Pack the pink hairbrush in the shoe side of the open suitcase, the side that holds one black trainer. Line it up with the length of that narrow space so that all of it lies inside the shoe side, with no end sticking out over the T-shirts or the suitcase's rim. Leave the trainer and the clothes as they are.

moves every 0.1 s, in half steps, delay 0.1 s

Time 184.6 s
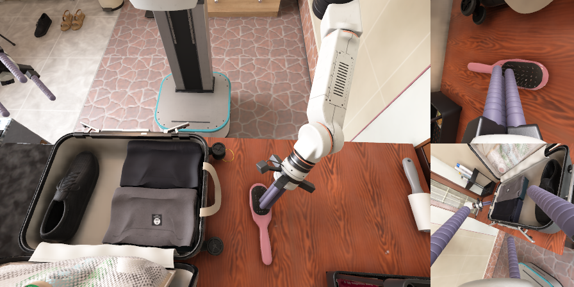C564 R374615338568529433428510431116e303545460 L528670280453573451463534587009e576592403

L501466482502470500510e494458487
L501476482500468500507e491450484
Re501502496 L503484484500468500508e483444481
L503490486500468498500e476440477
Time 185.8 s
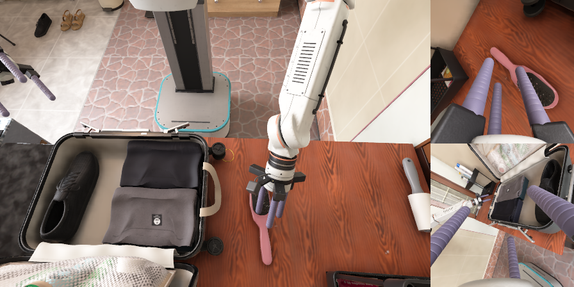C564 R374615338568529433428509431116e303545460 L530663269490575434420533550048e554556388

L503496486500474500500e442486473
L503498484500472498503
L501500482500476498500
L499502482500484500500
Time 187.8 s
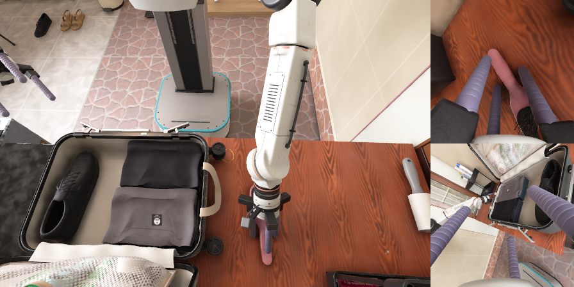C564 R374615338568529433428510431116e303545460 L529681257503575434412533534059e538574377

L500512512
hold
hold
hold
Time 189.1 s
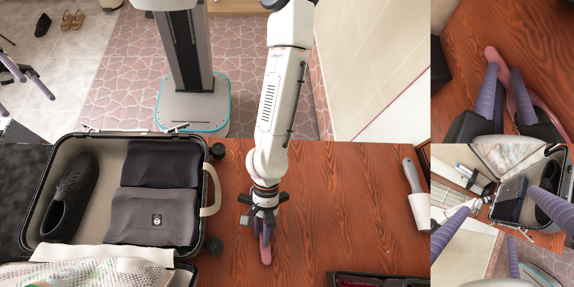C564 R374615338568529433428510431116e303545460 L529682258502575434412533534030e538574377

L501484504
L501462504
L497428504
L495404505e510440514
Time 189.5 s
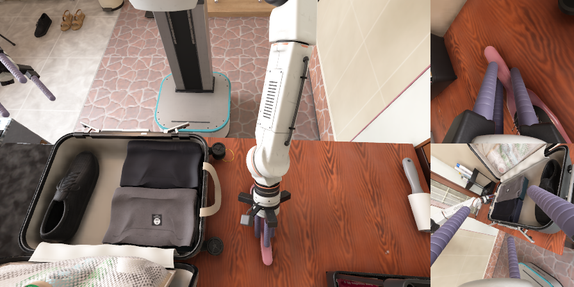C564 R374615338568529433428510431116e303545460 L529675258502575434412533534030e540568379

L491394506e513438519
L488398508
L489418506
L489442504
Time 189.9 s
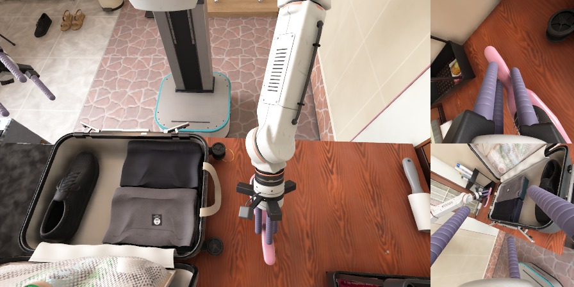C564 R374615338568529433428510431116e303545460 L526653259502575434412533534030e543554383

L493472503
L500490502
hold
hold
hold
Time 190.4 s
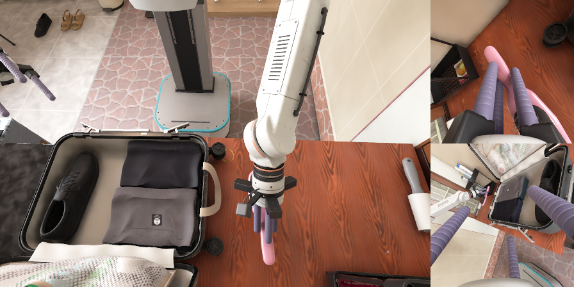C564 R374615338568529433428510431116e303545460 L525650259502575434412533534030e543552384

hold
L501498504
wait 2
L486494511
L463488521
L433480530
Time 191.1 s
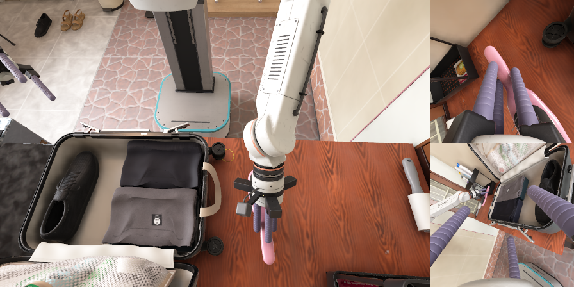C564 R374615338568529433428510431116e303545460 L523650260502575434412532534030e541549385

L410478536
L399482536500502500500e434462495
L398486531
L397488527500502500500
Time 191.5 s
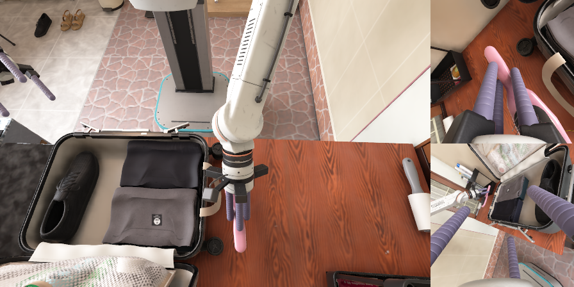C564 R374615338568529433428510431116e303545460 L503646267502575434412533535030e528540385

L395490525502502500500
L394492522502504500500
L394494520
L395498518500502500500e429504490
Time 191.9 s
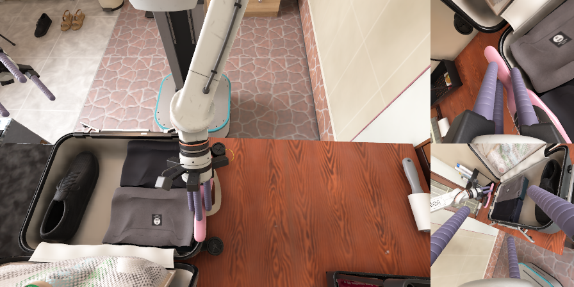C564 R374615338568529433428510431116e303545460 L480644272501576434413533537030e515538384

L395498515500502500500
L393498514
L395502515500502502500
L394502512498504502500
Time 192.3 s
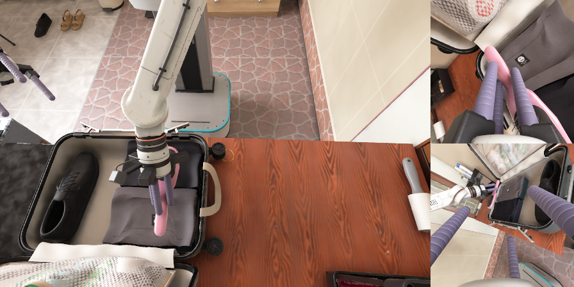C564 R374615338568529433428510431116e303545460 L455644274500576435413533538030e500540382

L394502510
L394504512500502500500e425536498
L396504511500502500500
L402510510
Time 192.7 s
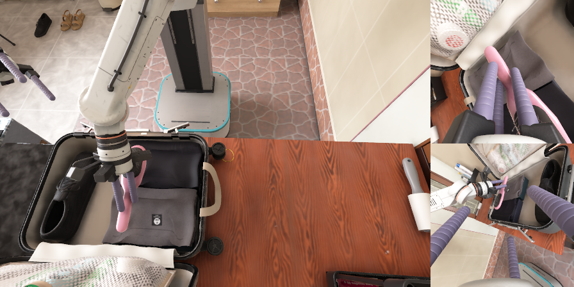C564 R374615338568529433428510431116e303545460 L431646276499575434414533539030e485546382

L409516509500502502500
L421528509
L433540508e459574492
L450554507e476584487
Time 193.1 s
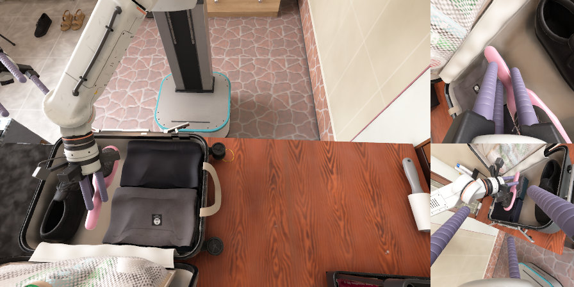C564 R374615338568529433428510431116e303545460 L412651278498576435414533540030e474559381

L469564504e480586488
L483568503e488584490
L493566503e493574495
L504562503
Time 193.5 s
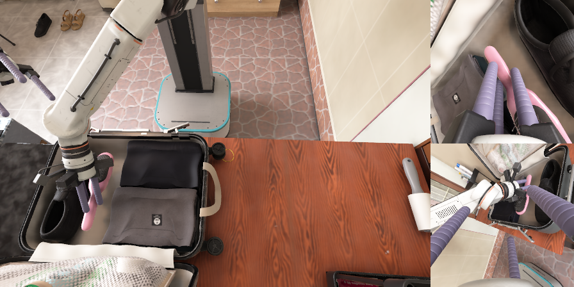C564 R374615338568529433428510431116e303545460 L405666278498576435414533540030e471575379

L504556503
L502540502
L501524504
L503510505
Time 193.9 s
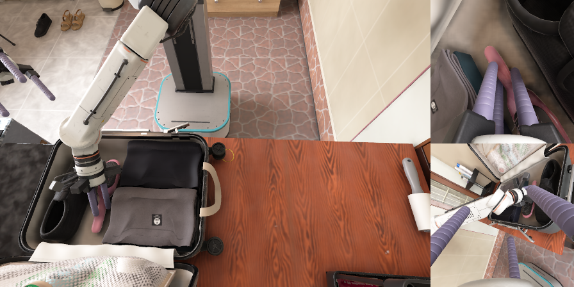C564 R374615338568529433428510431116e303545460 L405678278498575434414533540030e470583380

hold
hold
hold
L504498503500500500523
hold
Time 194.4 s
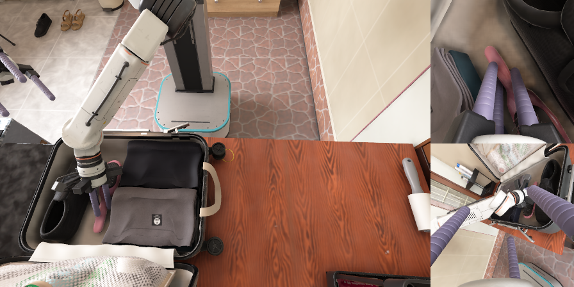C564 R374615338568529433428510431116e303545460 L405678278498575434414533540030e470583380

hold
hold
L505494505
L504476509
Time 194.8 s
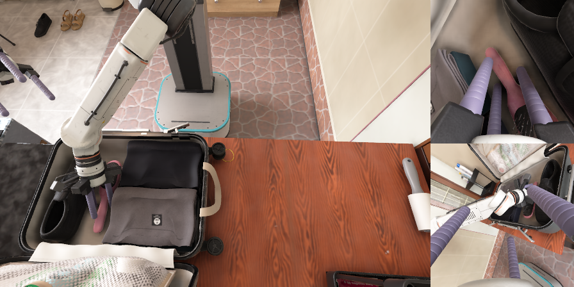C564 R374615338568529433428510431116e303545460 L405677278498575434414533540052e470582380

L504446513
L504418519
L503404527
L502402533
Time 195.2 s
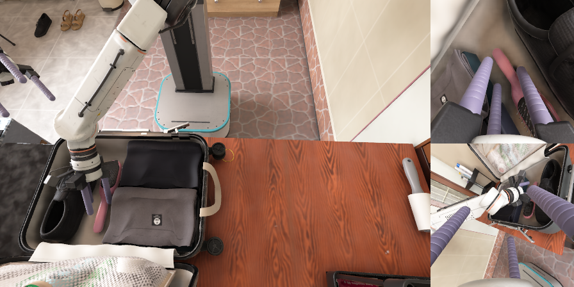C564 R374615338568529433428510431116e303545460 L405662282498575434414533540053e474567379

L503402535500500500509
L503404537
L503406539502500500540e512428521
L502408541502498498540
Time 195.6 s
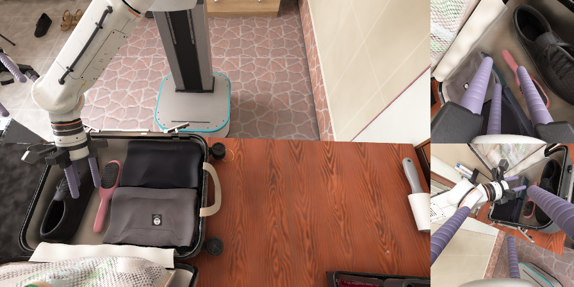C564 R374615338568529433428510431116e303545460 L405644289497575434414533540064e478548383

L503420537500498498539
L503444527500500500500
L503468515
L503486507
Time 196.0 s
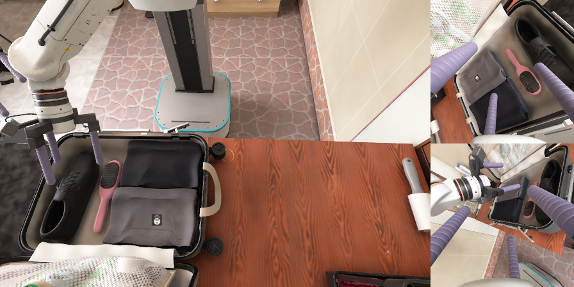C564 R374615338568529433428510431116e303545460 L405629296498575434415533540116e481538387

hold
hold
hold
hold
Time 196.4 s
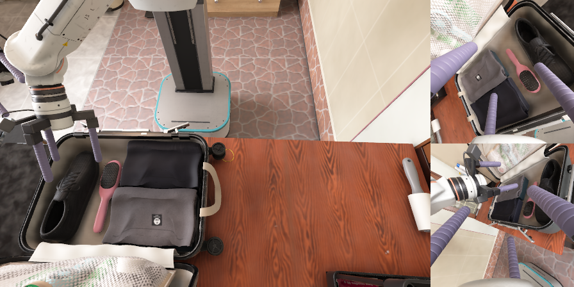C564 R374615338568529433428510431116e303545460 L405628296498575434415533540116e481538387

hold
hold
hold
hold
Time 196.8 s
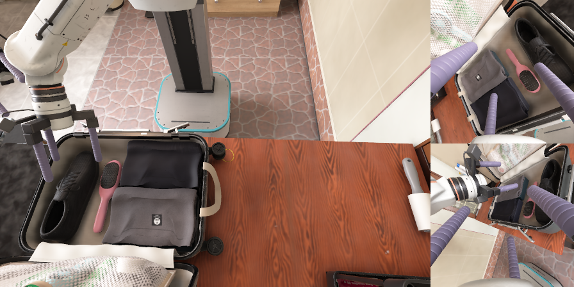C564 R374615338568529433428510431116e303545460 L405628296498575434415533540116e481538387

hold
hold
hold
hold
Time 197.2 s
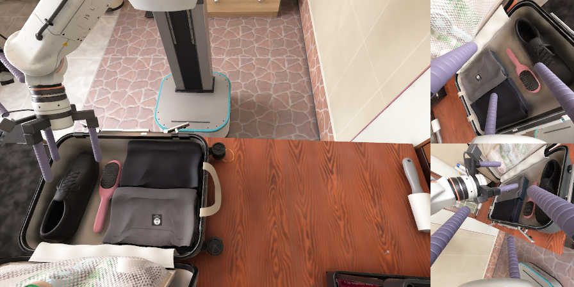C564 R374615338568529433428510431116e303545460 L405628296498575434415533540116e481538387

done
